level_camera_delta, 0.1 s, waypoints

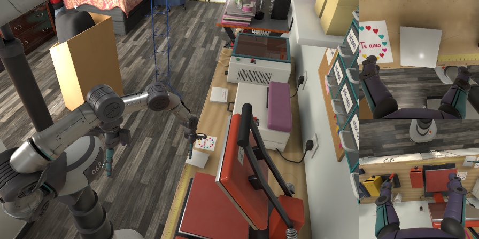R -151 513 432, 0 100 0, 26 0 97, 83, tips 0 -50 96, 8 49 97, -8 49 97. L 78 946 850, 20 98 -6, -39 3 -92, 83, tips 0 63 87, 8 -63 88, -8 -63 88. Camera 1817, 0 67 75, 100 0 0

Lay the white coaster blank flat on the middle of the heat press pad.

L500530500t500495504i500504503m500504503
